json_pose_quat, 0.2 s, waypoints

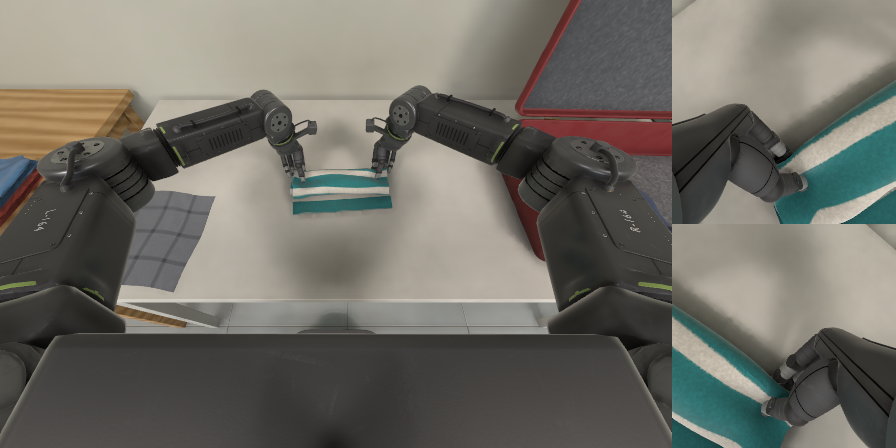R 574 -111 785, -47 15 -87, 88 6 -47, 9, tips 13 17 105, 20 38 104, 2 39 106, -11 39 103, -23 40 92. L 561 92 785, -45 -20 -87, -88 -6 47, 10, tips 14 -17 105, 16 -39 104, 5 -39 106, -11 -39 103, -24 -40 92. Base. Head 0 60. Camera 120 0 1285, 50 0 -87, 0 -100 0
{"right": {"position": [0.574, -0.111, 0.785], "rotation": [0.227, -0.676, -0.691, 0.116], "gripper": 0.009, "thumb": [0.013, 0.017, 0.105], "index": [0.020, 0.038, 0.104], "middle": [0.002, 0.039, 0.106], "ring": [-0.011, 0.039, 0.103], "little": [-0.023, 0.040, 0.092]}, "left": {"position": [0.561, 0.092, 0.785], "rotation": [0.234, 0.719, -0.646, -0.103], "gripper": 0.010, "thumb": [0.014, -0.017, 0.105], "index": [0.016, -0.039, 0.104], "middle": [0.005, -0.039, 0.106], "ring": [-0.011, -0.039, 0.103], "little": [-0.024, -0.040, 0.092]}, "base": [0.000, 0.000, 0.000], "head": [0.002, 1.048]}

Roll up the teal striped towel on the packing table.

{"right": {"position": [0.590, -0.110, 0.787], "rotation": [0.220, -0.677, -0.693, 0.109], "gripper": 0.000, "thumb": [0.015, 0.044, 0.098], "index": [0.016, 0.030, 0.100], "middle": [0.004, 0.032, 0.102], "ring": [-0.010, 0.039, 0.102]}, "left": {"position": [0.577, 0.092, 0.788], "rotation": [0.227, 0.720, -0.649, -0.096], "gripper": 0.000, "thumb": [0.015, -0.042, 0.098], "index": [0.016, -0.029, 0.100], "middle": [0.004, -0.033, 0.102], "ring": [-0.010, -0.039, 0.102]}, "head": [0.000, 1.048]}
